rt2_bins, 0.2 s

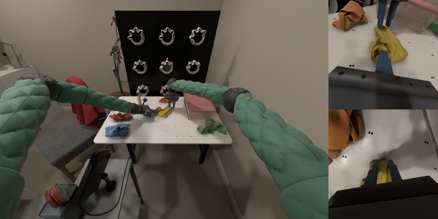R 1022 -31 32, 0 0 -100, -36 -93 0, 30. L 944 94 22, 41 -81 -42, -89 -45 0, 0. Base. Head 2 36. Camera 155 5 638, 80 3 -60, 4 -100 0

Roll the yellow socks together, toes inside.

0 126 131 137 128 129 125 163 128 128 128 128 128 128 252 128 128 128 128 128
